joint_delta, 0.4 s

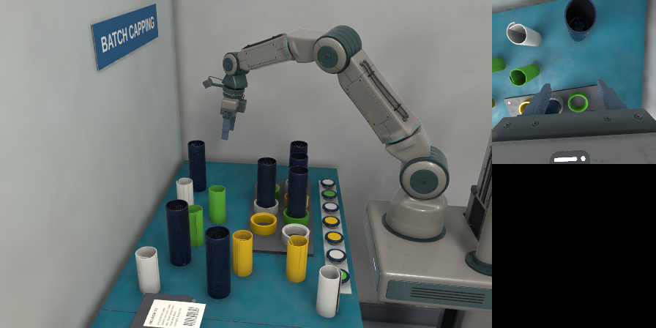R joints 12 36 -23 77 19 63 -35, 616 -256 237, 14 0 -99, -5 -100 0, 76. Torso joints 487. Base. Camera 369 1061 756, 13 -89 -43, -99 -14 0

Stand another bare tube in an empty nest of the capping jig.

R539653521241530570548500 B500500500
